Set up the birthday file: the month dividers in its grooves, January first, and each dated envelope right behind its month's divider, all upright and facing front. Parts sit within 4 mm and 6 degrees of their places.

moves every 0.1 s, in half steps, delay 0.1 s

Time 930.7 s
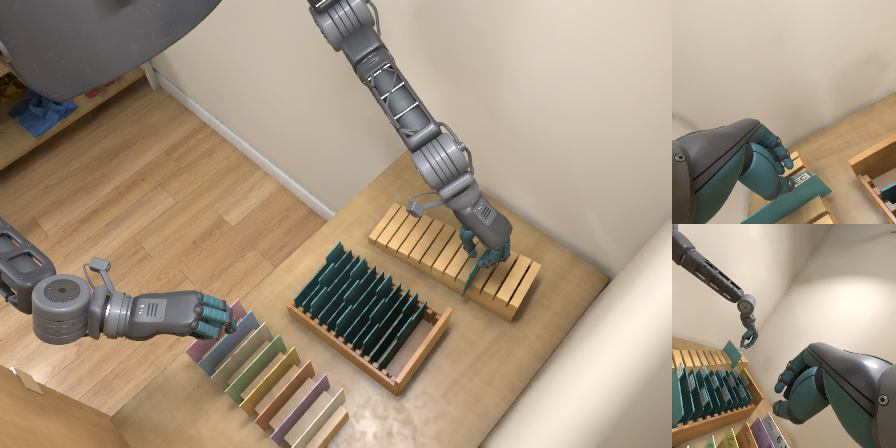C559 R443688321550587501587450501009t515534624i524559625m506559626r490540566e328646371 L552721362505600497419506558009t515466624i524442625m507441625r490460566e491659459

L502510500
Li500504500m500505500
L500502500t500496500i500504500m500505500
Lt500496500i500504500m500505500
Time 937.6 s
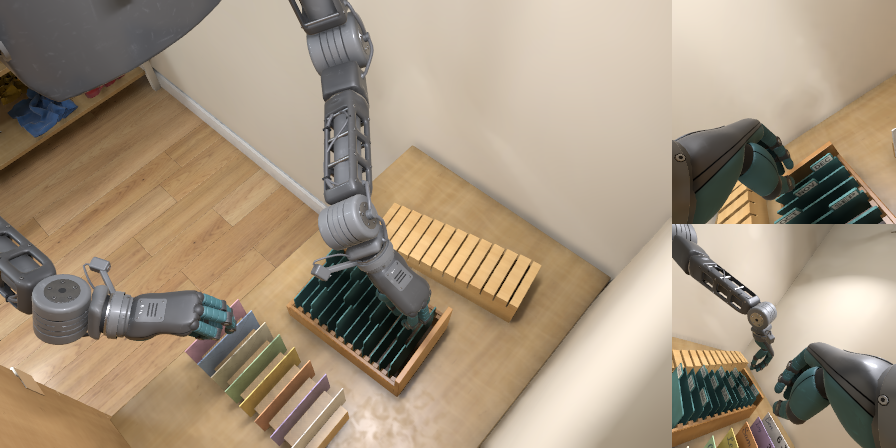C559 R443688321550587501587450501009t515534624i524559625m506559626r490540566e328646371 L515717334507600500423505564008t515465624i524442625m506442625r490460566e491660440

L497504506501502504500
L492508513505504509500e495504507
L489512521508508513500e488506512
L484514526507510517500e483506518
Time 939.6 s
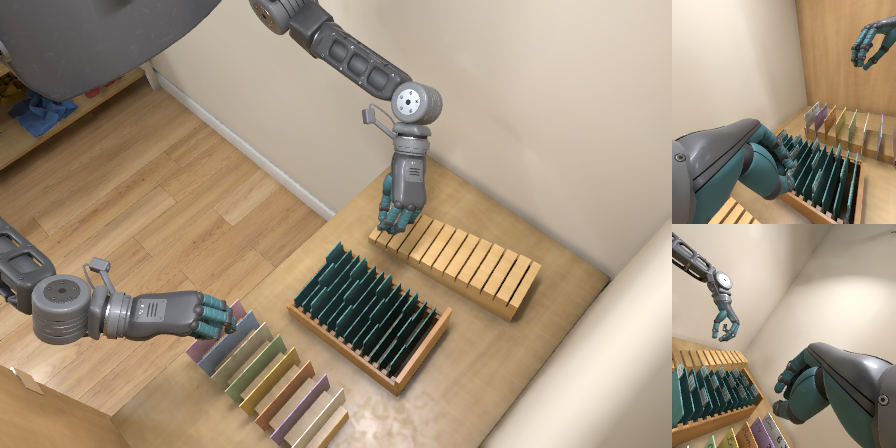C559 R443688321550587501587450501009t515534624i524559625m506559626r490540566e328646371 L511708382469592476481519596008t515465624i524442625m506442625r490460566e460658477

L536454568469506475500e467480542
L535454564474504474500e470478536
L531456559476504472500
L526460555480502475500
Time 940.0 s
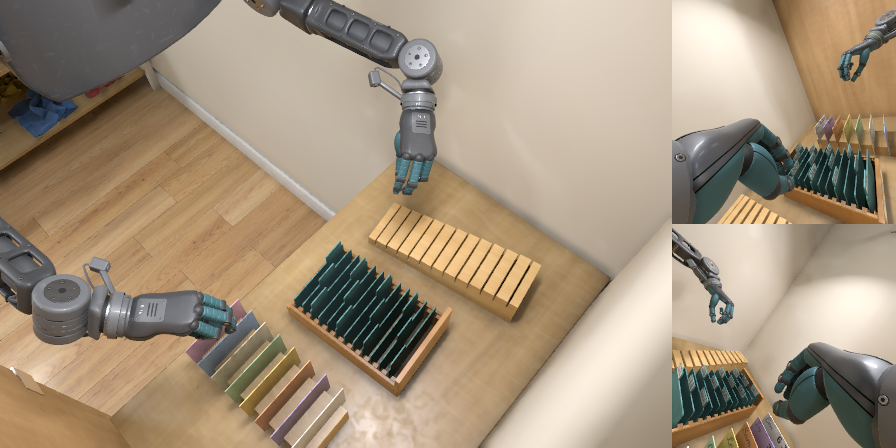C559 R443688321550587501587450501009t515534624i524559625m506559626r490540566e328645371 L519698395486590459491540591008t515465624i524442625m506442625r490460566e454654485

L523464546485502478500
L519470537489500480500
L516476529490500484500e489488517
L509486520494500489500e496490516
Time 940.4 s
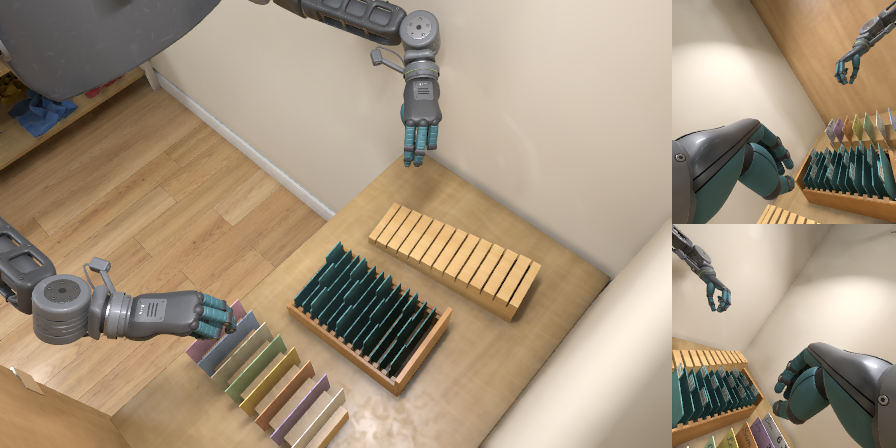C559 R443688321550587501587450501009t515534624i524559625m506559626r490540566e328645371 L524692403498587451497549587008t515465624i524442625m506442625r490460566e450651489

L507492509e499496508
Le498500502
L500498500
hold
hold
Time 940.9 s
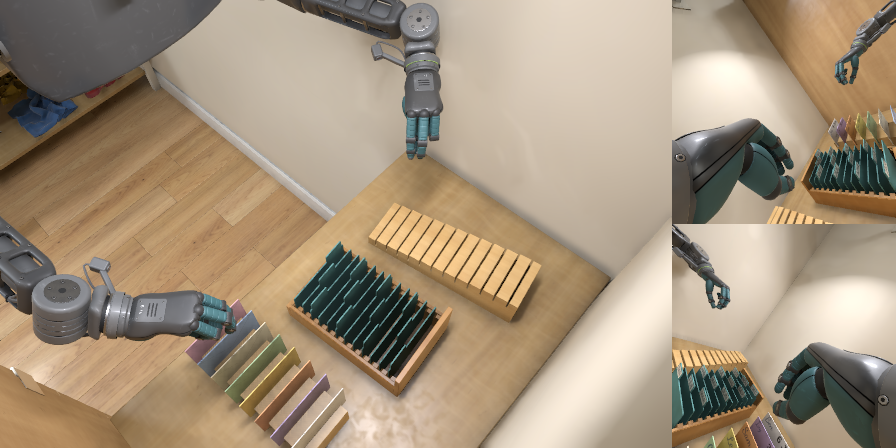C559 R443688321550587501587450501009t515534624i524559625m506559626r490540566e328646371 L525690405500587450499550587008t515465624i524442625m506442625r490460566e450650490

hold
R500504502502500502500
R499512506503502505500
R498520510505502509500
R500528514508504511500
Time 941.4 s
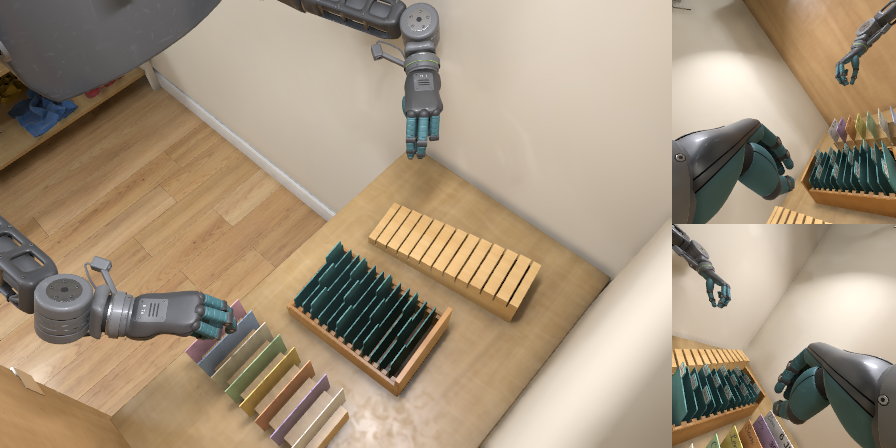C559 R443690322548588502588452500009t515534624i524559625m506559626r490540566e328646371 L524691405500587450499550587008t515465624i524442625m506442625r490460566e450650490

R499536518512504516500e503502496
R497544522513506520500e501502494
R494550523513510524500e501502496
R494554525512512526500e504504499
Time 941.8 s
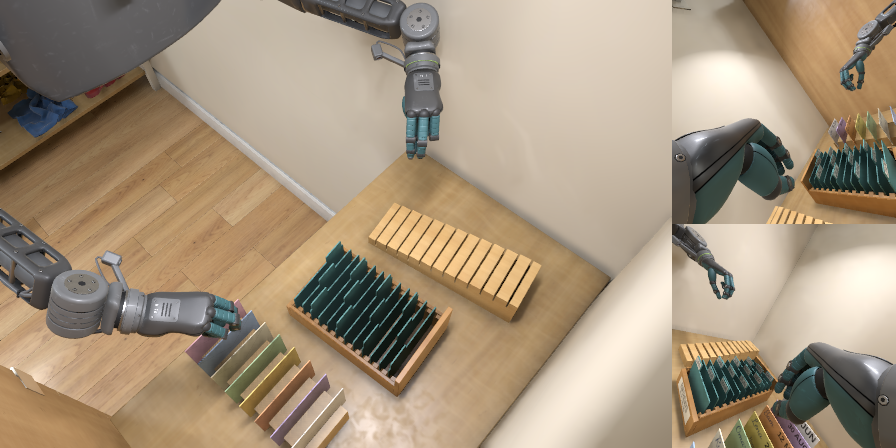C559 R441700327535593508594466492009t515534624i524559625m506559626r490540566e329646370 L524691405500587450499550587008t515465624i524442625m506442625r490460566e450650490

R492556527512514526500e504504499
R490556525512516526500e504504499
R490556527510520528500e506504499
R490554525506522527500e506504499
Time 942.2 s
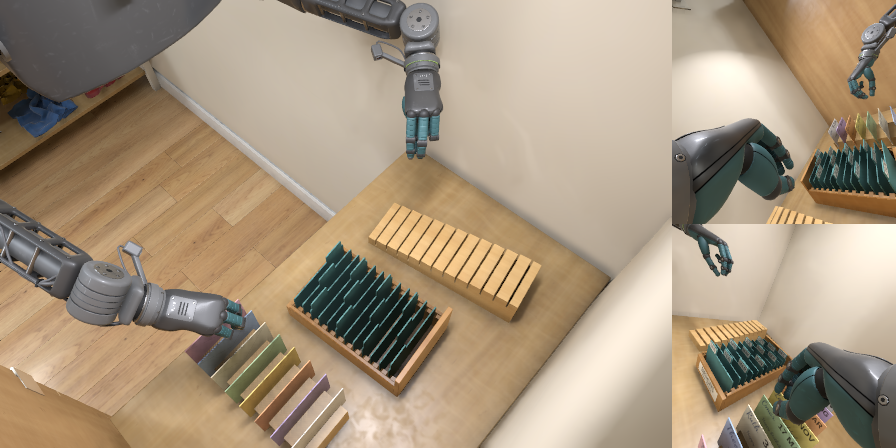C559 R439711332518598513597486478009t515534624i524559625m506559626r490540566e330647370 L524690405500587450499550587008t515465624i524442625m506442625r490460566e450650490

R490552523504524525500e506506501
R491548519501526522500e506506499
R493542517497526520500e506504499
R496534516496526516500e506504499
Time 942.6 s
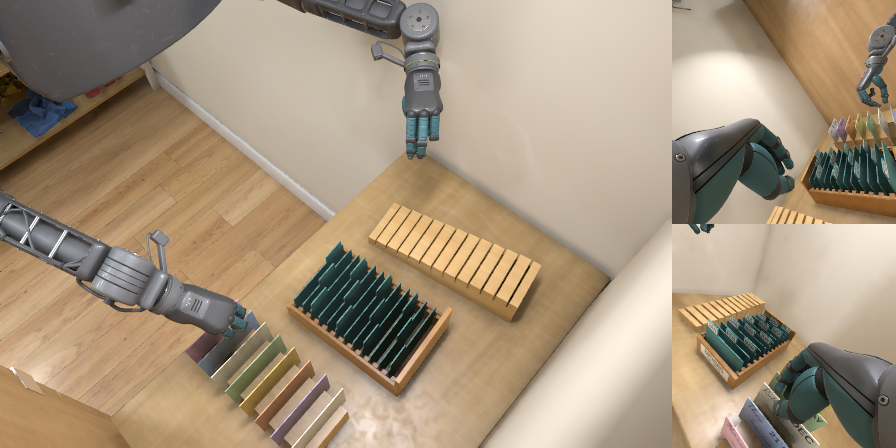C559 R437721336505599513593500463009t515534624i524559625m506559626r490540566e331648370 L525691405500587450499550587008t515465624i524442625m506442625r490460566e450650490

R498528514494524511500e504504501
R500522510491524507500e504504501
R503518509489522504500e504502499 L500500500
R505514509490520500500e504502499
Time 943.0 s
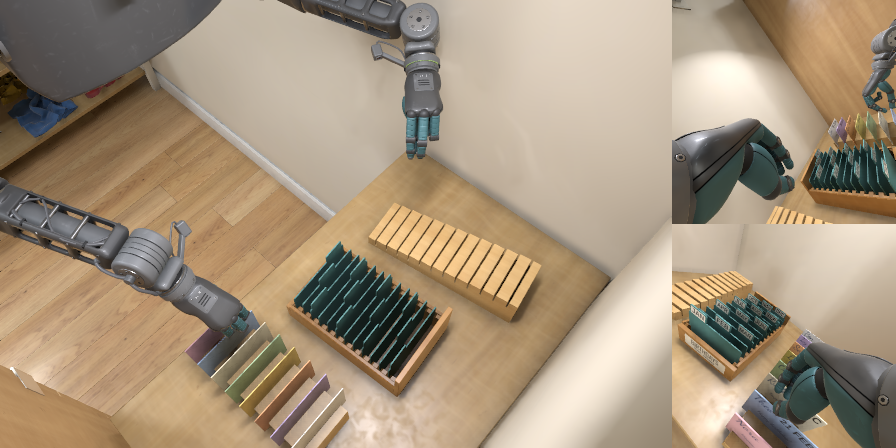C559 R436727339499600506584504446009t515534624i524559625m506559626r490540566e332649370 L524691405500587450499550587008t515465624i524442625m506442625r490460566e450650490

R507508507490518497500e504502499
R509504507490516497500e502504500
R509500505491512495500e504504501
R509500505493510495500e502502500
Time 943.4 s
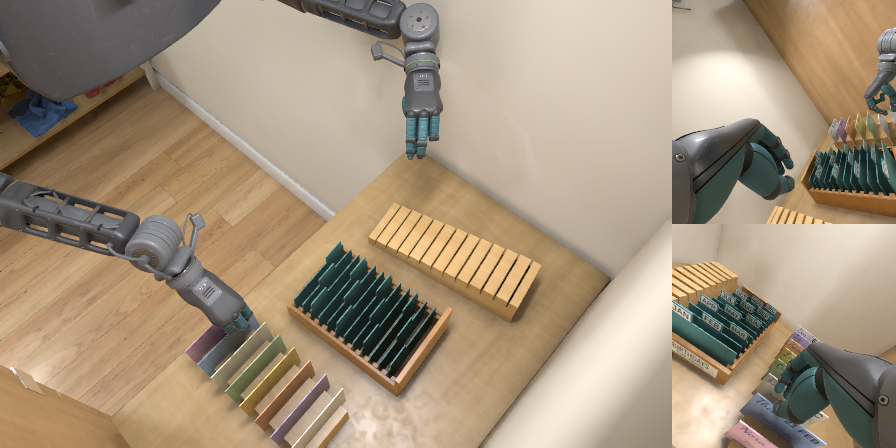C559 R438728340501600500578499437009t515534624i524559625m506559626r490540566e333649370 L524691405500587450499550587008t515465624i524442625m506442625r490460566e450650490

R505500505495506495500e502500500
R505498505496504497500e502500498
hold
hold
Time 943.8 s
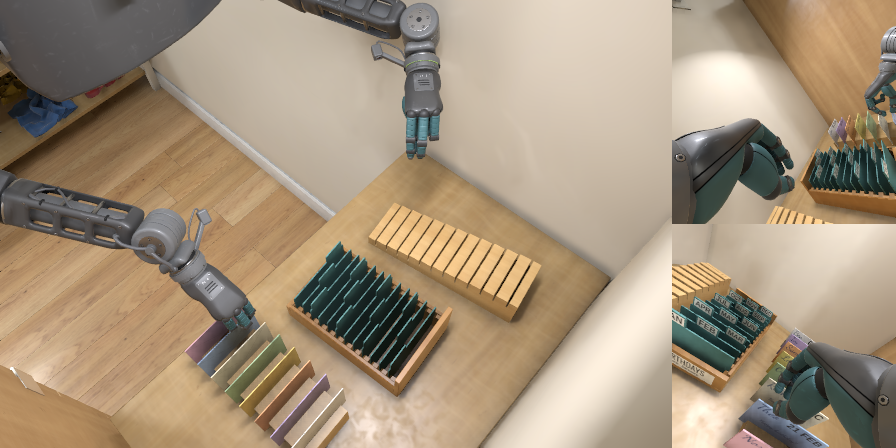C559 R439727341504600496575494434009t515534624i524559625m506559626r490540566e333650369 L524691405500587450499550587008t515465624i524442625m506442625r490460566e450650490

R500504500
R502520502500502500500
R503536505
R501536504500502500500
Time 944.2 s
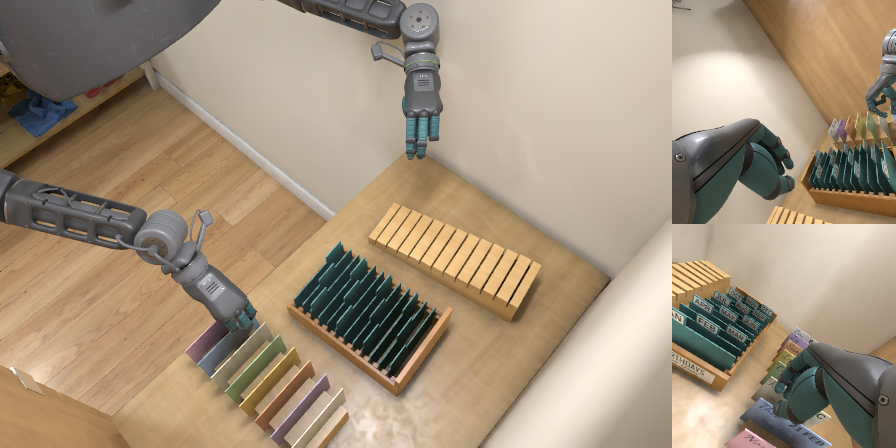C559 R439731341504600496575494434009t515534624i524559625m506559626r490540566e335651371 L525691405500587450499550587008t515465624i524442625m506442625r490460566e450650490

R500526502t500505500i500496500m500494500
R500514500
Rt500505500i500495500m500494500
Rt500505500i500495500m500496499
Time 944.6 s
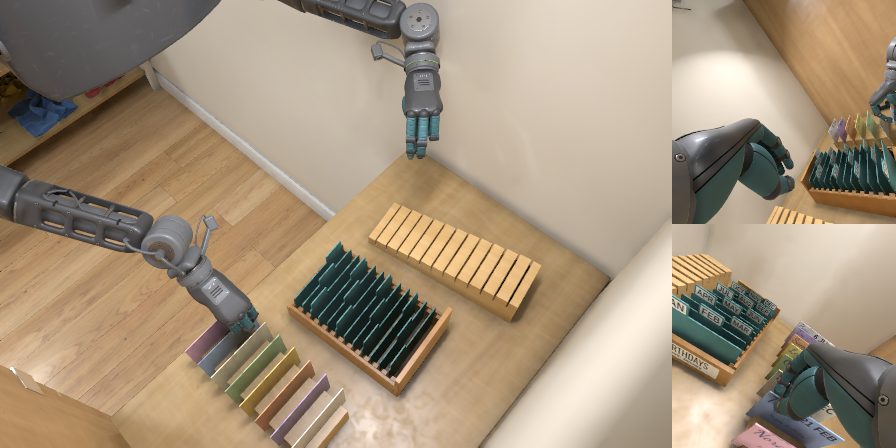C559 R440735341504600496574494433001t515538625i524555625m506554626r490540566e337651372 L525691405500587450499550587008t515465624i524442625m506442625r490460566e450650490

R500500500t500501500m500499499
Rt500505498i499499499m500497498r500500499
Rt501509496i499498498m500495497r500500497
R500498500t501512495i499497498m500494497
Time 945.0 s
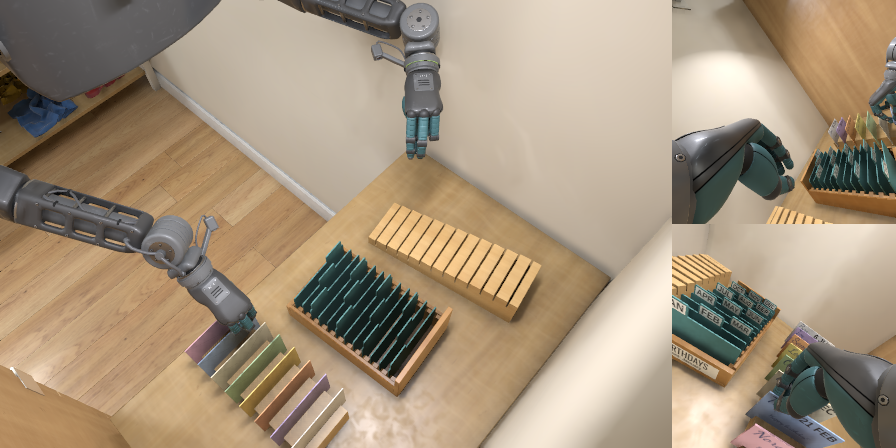C559 R439735341504600496574494433000t515539624i523553625m506553625r490540565e337651372 L524691405500587450499550587008t515465624i524442625m506442625r490460566e450650490

R500478500t501511496r500500497
R500454500r500500497
R504428501e477488488
R508412503r500500497
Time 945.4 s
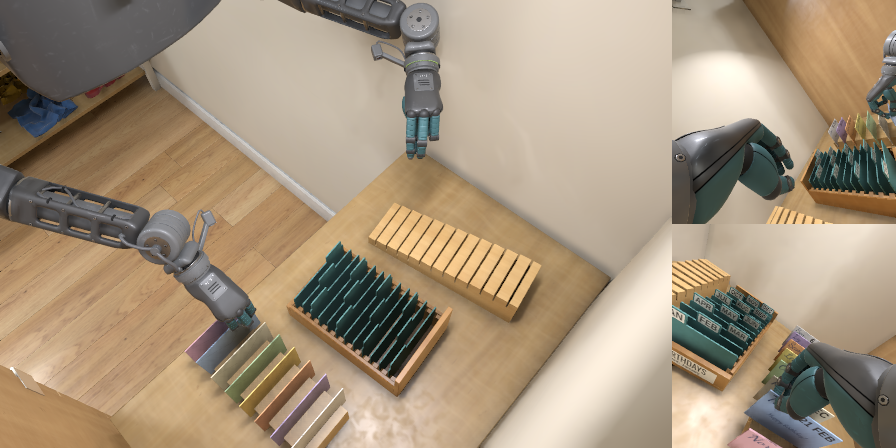C559 R440726341504600496574494433000t515540624i524553625m507553625r490540561e334650371 L524691405500587450499550587008t515465624i524442625m506442625r490460566e450650490

R519404511502500498500
R531408521r500501497
R550418528503498496500
R565430536505498495500
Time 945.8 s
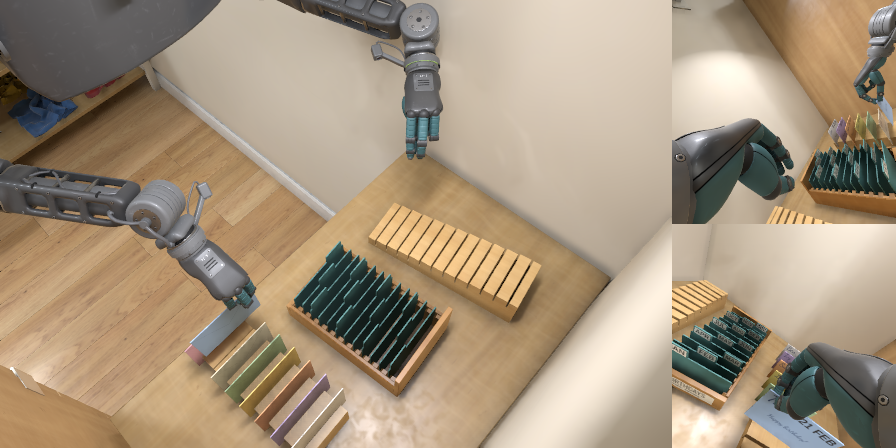C559 R446708345506600498574494433000t515540624i524553625m507553625r490541558e335650373 L524691405500587450499550587008t515465624i524442625m506442625r490460566e450650490

R577446542505498495500r500501498e558532515
R584462549505498495500e569540486
R590480550505498495500e576542455
R591492550505498495500r500501499e582540440
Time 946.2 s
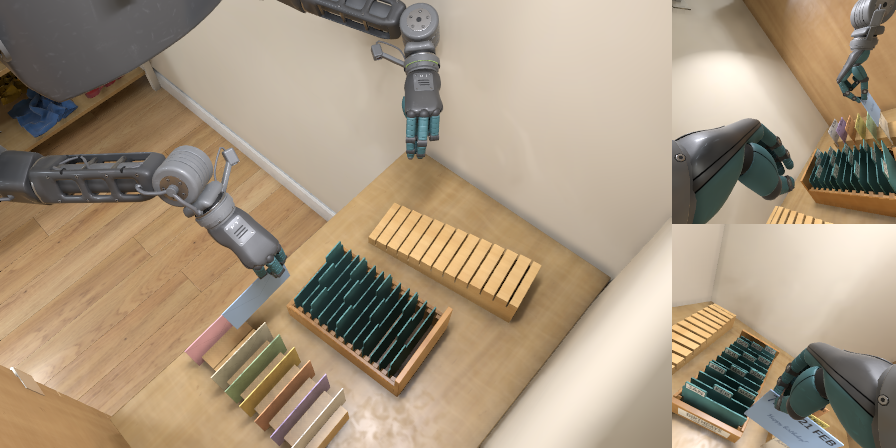C559 R463699355509600501575494434000t515540624i524553625m507553625r490542557e348658370 L524691405500587450499550587008t515465624i524442625m506442625r490460566e450650490

R591504550505498495500e589534437
R588512550505498495500e590528443
R578516544505498495500e579518472
R565516538e564510504
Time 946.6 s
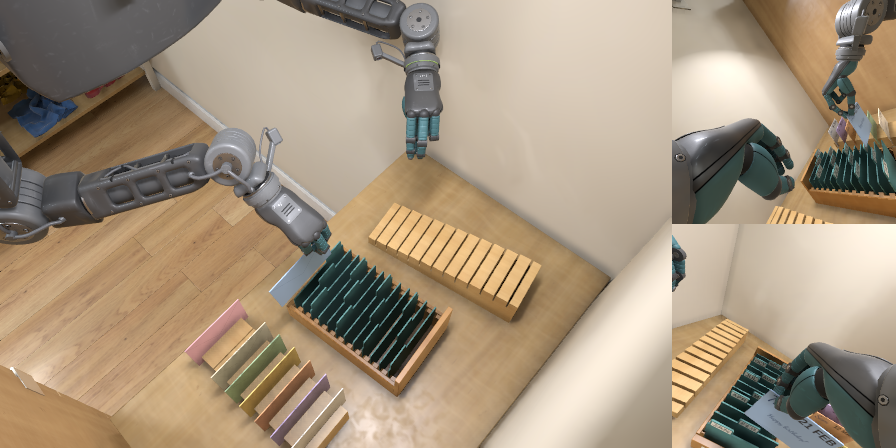C559 R479700364513599503576493435000t515540624i524553625m507553625r490543556e362663361 L525691405500587450499550587008t515465624i524442625m506442625r490460566e450650490

R544514529
R528510516
R511506506
hold
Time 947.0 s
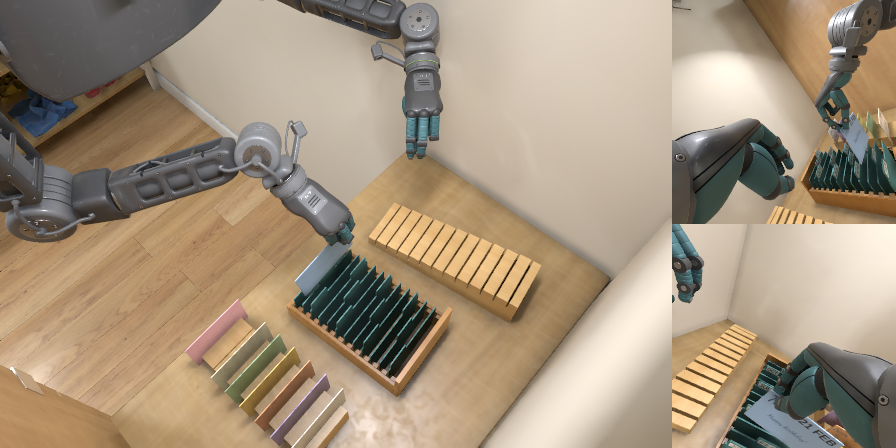C559 R488703369513599505576493435000t515540624i524553625m507553625r490543556e373664363 L524691405500587450499550587008t515465624i524442625m506442625r490460566e450650490

hold
hold
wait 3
R496508499499496496500
R494518501497492493500
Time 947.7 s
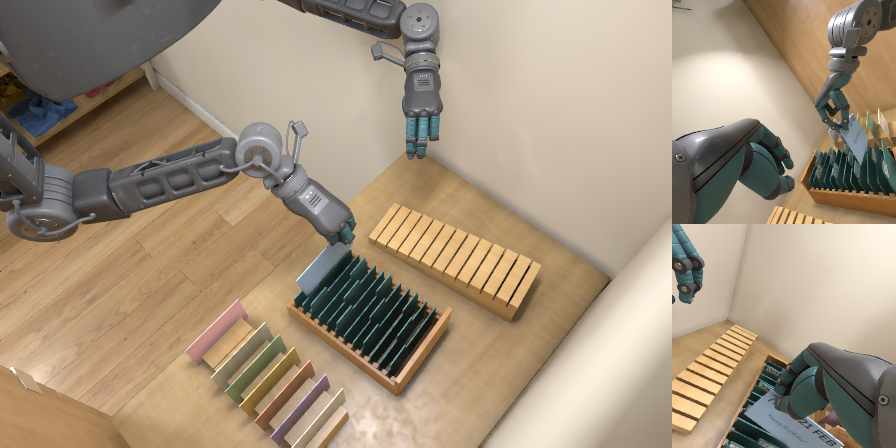C559 R488703369515599505576492436000t515540624i524553625m507553625r490543556e372664362 L525691405500587450499550587008t515465624i524442625m506442625r490460566e450650490

R494542501499492494500
R498562500
R498574498500500500500
R498572500
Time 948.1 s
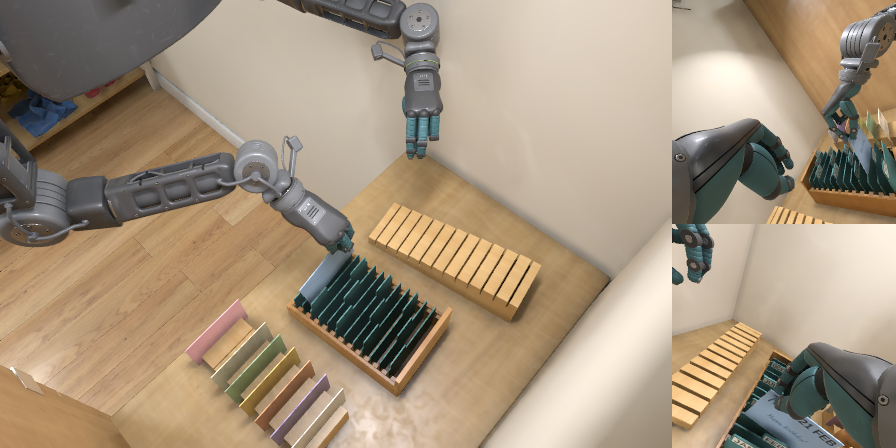C559 R487715369517599504578489439000t515540624i524553625m507553625r490543556e370664361 L524691405500587450499550587008t515465624i524442625m506442625r490460566e450650490

R496556497e503500494
R495540493498502500500e501500492
R500534498493504503500
R508538511487506508500
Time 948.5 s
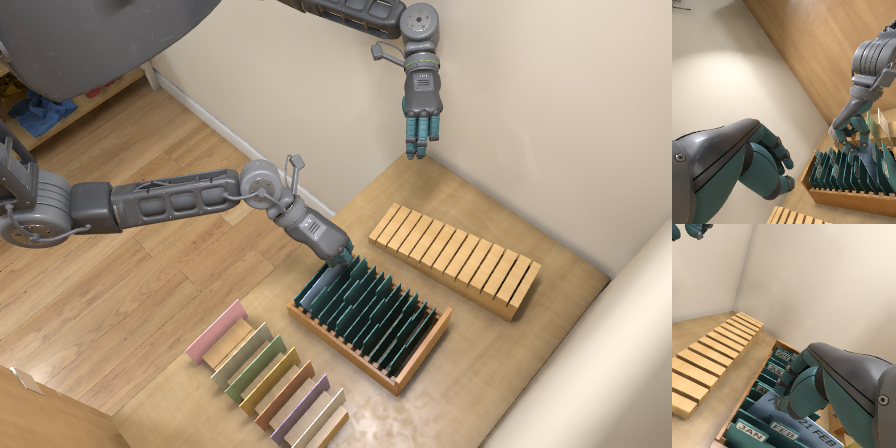C559 R486725368516599502577489438000t515540624i524553625m507553625r490543556e372664361 L524691405500587450499550587008t515465624i524442625m506442625r490460566e450650490

R514544516487506508500
R512546514487506506500
R507534507
R503518505
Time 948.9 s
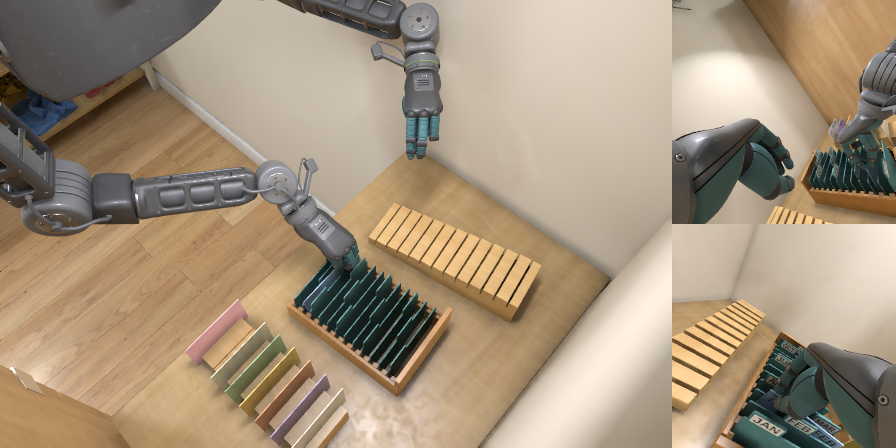C559 R488733371511599493575487436000t515540624i524553625m507553625r490543556e379664366 L525691405500587450499550587008t515465624i524442625m506442625r490460566e450650490

R500506500500500502500
hold
hold
hold
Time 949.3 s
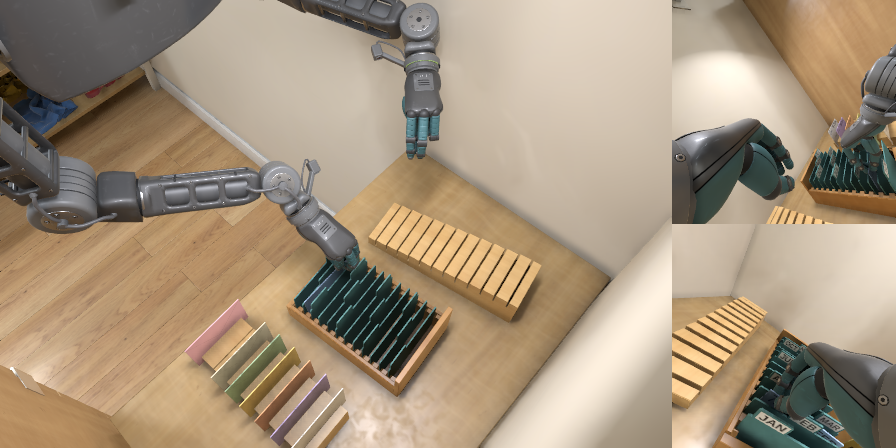C559 R488734371511599493576487436000t515540624i524553625m507553625r490543556e380664366 L524691405500587450499550587008t515465624i524442625m506442625r490460566e450650490

hold
Rt501507498i499497499m499496498
Rt500502499i500499499m500499499
Rt500499500i500501500m500501500
Rt500497500i500503500m500503500
Ri500503500m500503500
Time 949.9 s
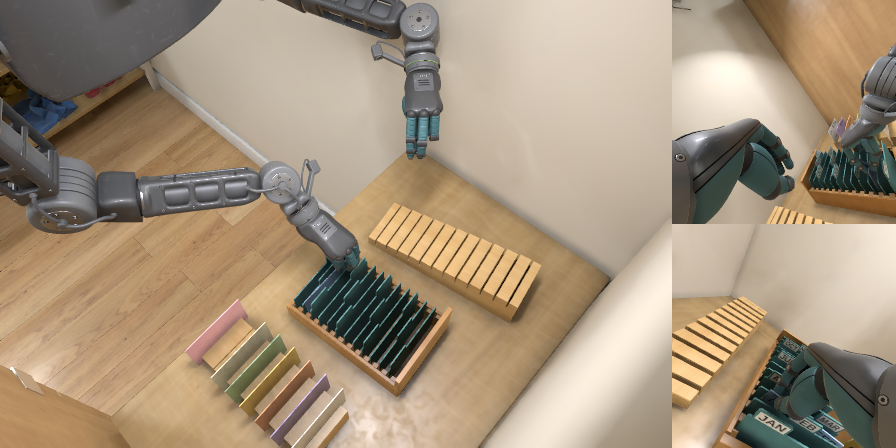C559 R488734371511599493576487436000t515539624i524554625m507554625r490543556e379664366 L524691405500587450499550587008t515465624i524442625m506442625r490460566e450650490

Rt500498500
Ri500502500m500503500r500499503
Rr500499505
Rt500499500r500499505
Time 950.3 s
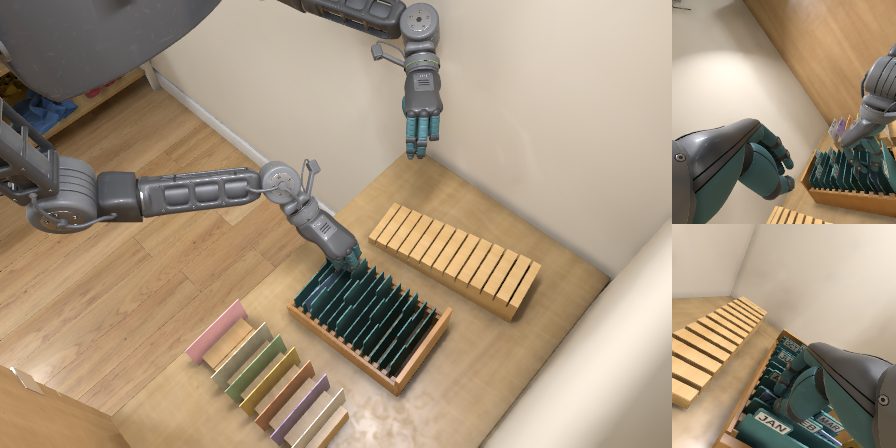C559 R488734371511599493576487436005t515537624i524557625m507557625r490542557e379664366 L524691405500587450499550587008t515465624i524442625m506442625r490460566e450650490

Rr500499505
Rm500502500r500499504
R500498500t500499500i500501500r500499503
R500482500m500503501
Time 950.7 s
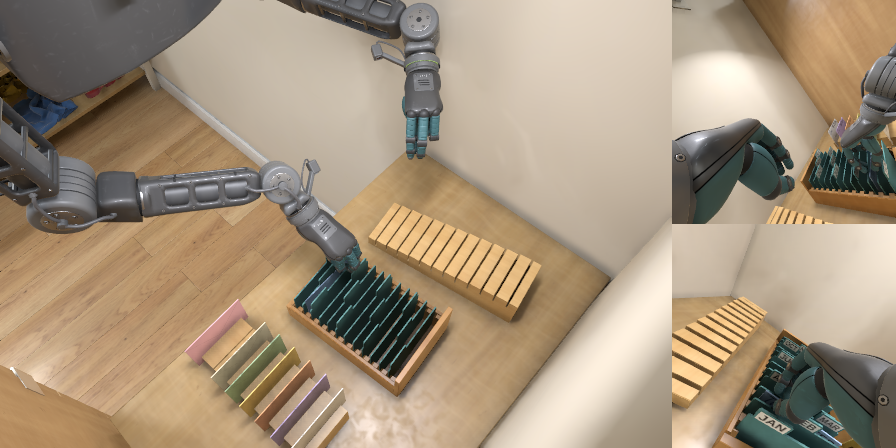C559 R488734371511599493576487436007t515536624i524558625m506557625r490541563e379664366 L524691405500587450499550587008t515465624i524442625m506442625r490460566e450650490

R500462500
R500444500m500501500r500500501
R500442500m500499500
R500460500r500500501
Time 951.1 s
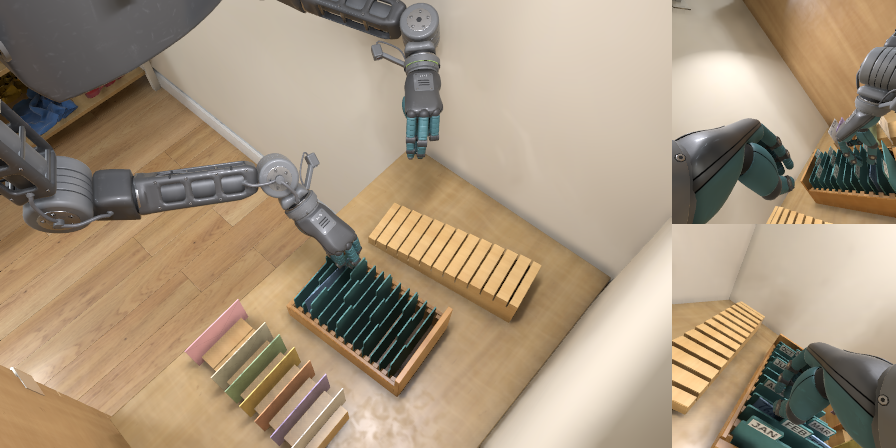C559 R488726371511599493576487436009t515535624i524559625m506560625r490540565e377664367 L524691405500587450499550587008t515465624i524442625m506442625r490460566e450650490

Rr500500501
hold
hold
hold
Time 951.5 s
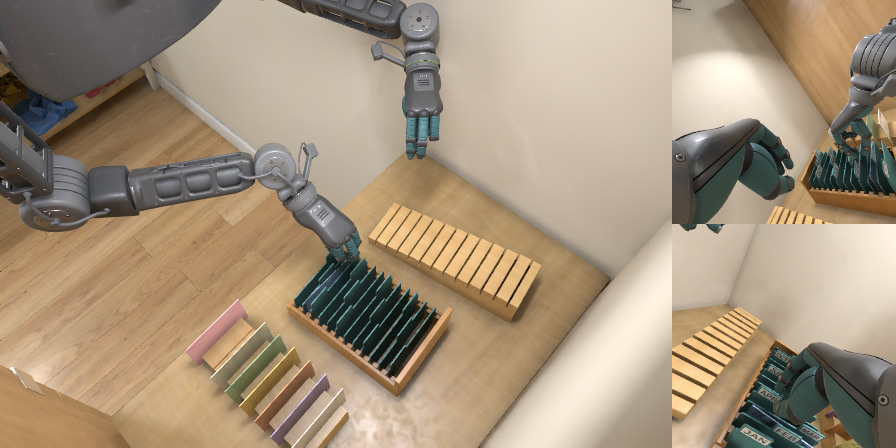C559 R488722371511599493576487436008t515535624i524559625m506559625r490541566e376664367 L524691405500587450499550587008t515465624i524442625m506442625r490460566e450650490

R500500498
R496504487502500502500
R484512461503502505500
R465522424505504509500
R448524387506504511500e457500461
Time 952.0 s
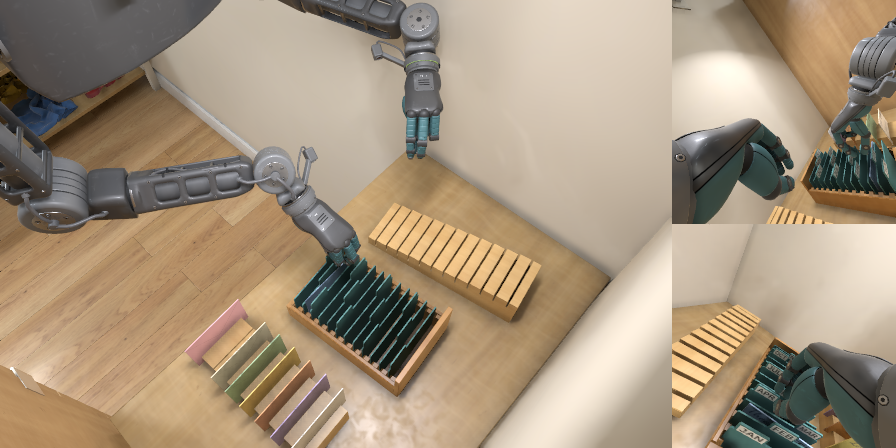C559 R486724366508600495575490435008t515535624i524559625m506559625r490541566e374664364 L525691405500587450499550587008t515465624i524442625m506442625r490460566e450650490

R437518355508504511500e446496455
R430506336507504507500e439492450
R427488327e437488448
R432472336498502500500e439484450
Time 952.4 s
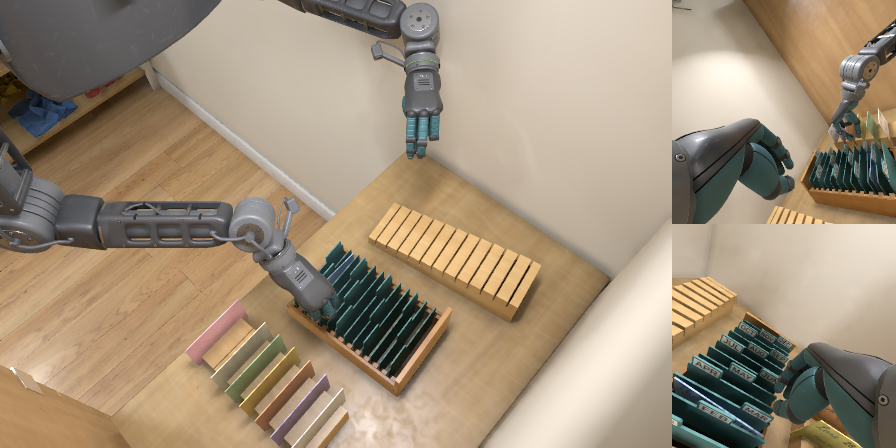C559 R473727336502600499574498433008t515535624i524559625m506559625r490541566e362663354 L525691405500587450499550587008t515465624i524442625m506442625r490460566e450650490

R441460357494500497500e448482456
R454458388495500495500e459484465
R471468427495500495500e473488478
R487482466e487494490
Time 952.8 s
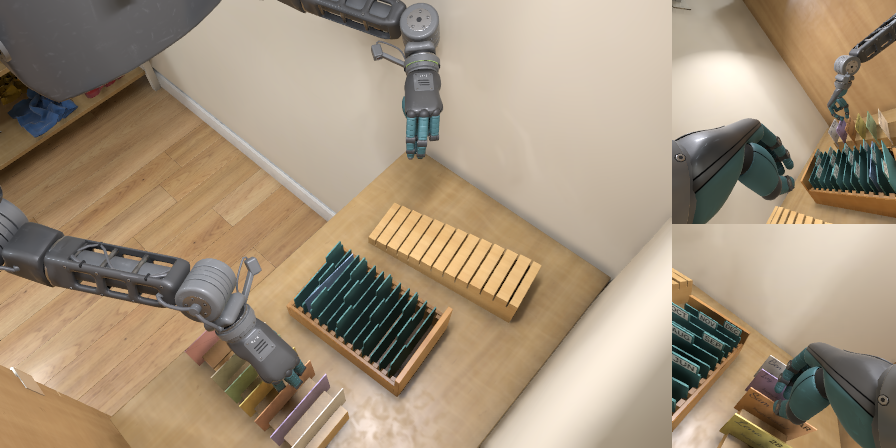C559 R462720310504600497574495433008t515535624i524559625m506559625r490541566e354660347 L524691405500587450499550587008t515465624i524442625m506442625r490460566e450650490

Re498498498
R500500500
hold
hold
R500510500500498500500
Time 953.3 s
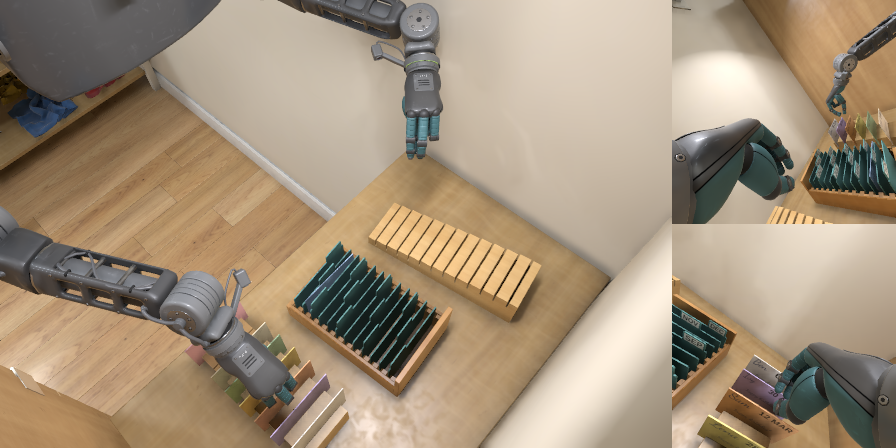C559 R461718306505600496574494433008t515535624i524559625m506559625r490541566e353659346 L524691405500587450499550587008t515465624i524442625m506442625r490460566e450650490

R500524500
R498540500
R500554500
R498552500500498500500
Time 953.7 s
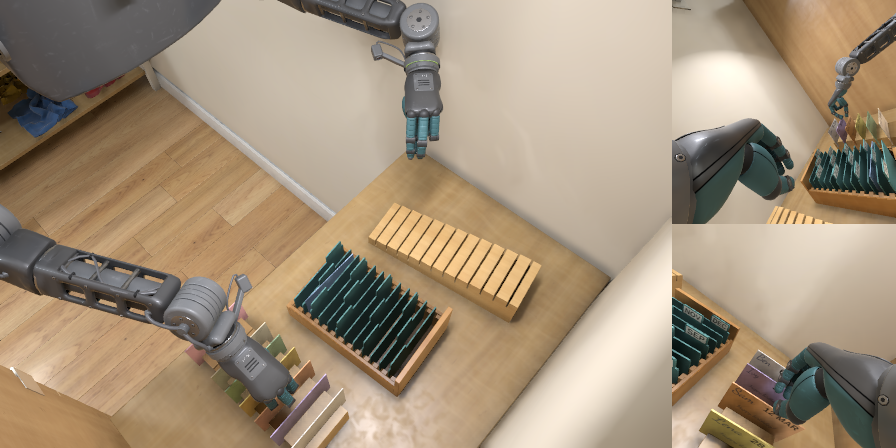C559 R461724306505600496574494433008t515535624i524559625m506559625r490541566e353659346 L525691405500587450499550587008t515465624i524442625m506442625r490460566e450650490

R500534500m500498500
R500516498t500504501i500497501m500495500
Rm500495500
R500502500t500504500i500496500m500494500
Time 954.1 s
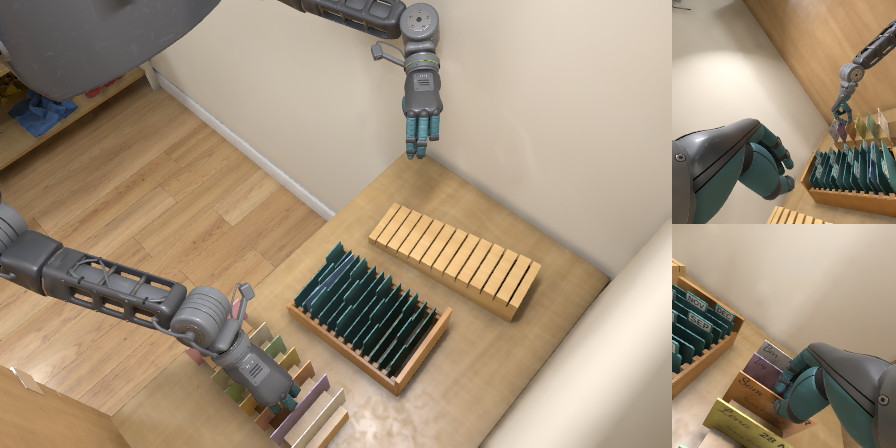C559 R461730305505600496575494434003t515537625i524557626m507555626r490541566e355660346 L525691405500587450499550587008t515465624i524442625m506442625r490460566e450650490

Rt500506500i500493500m500495500
Rt500505498i499497499m500498499
Rt501510497i499496498m499497498r500500498
Rt501513495i498496497m499495496r500500497
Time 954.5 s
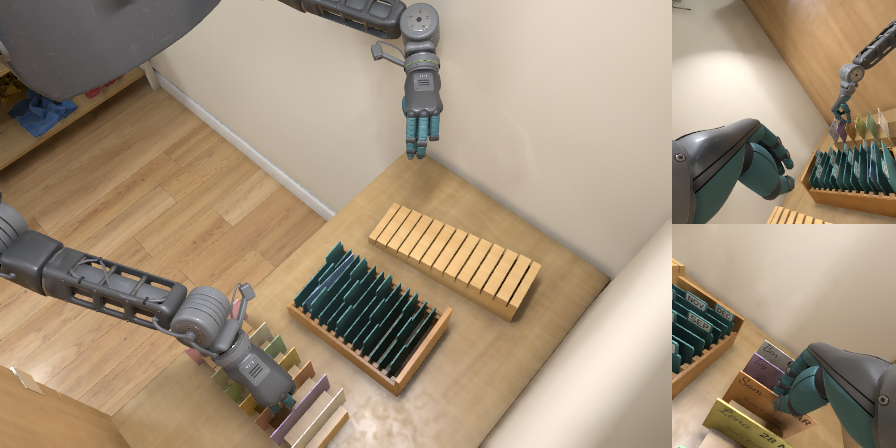C559 R461730306505600496575494434000t515540625i523553626m507553626r490541565e355660347 L524691405500587450499550587008t515465624i524442625m506442625r490460566e450650490

hold
R500494500i499495498m500493497r500500497
R500474500r500500497
R502450502
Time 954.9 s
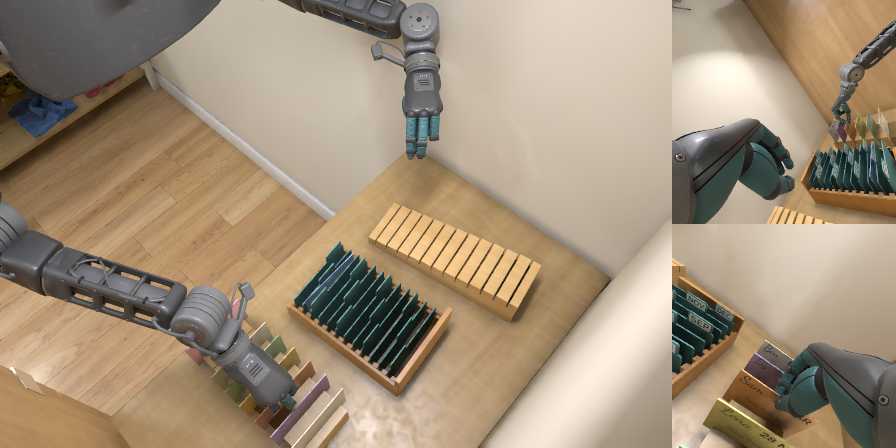C559 R461728306505600496575494434000t515541624i523554625m507553626r490541562e355660346 L525691405500587450499550587008t515465624i524442625m506442625r490460566e450650490

R506426511r500500497
R512414528
R522416552502498498500
R533428574507498495500r500501498
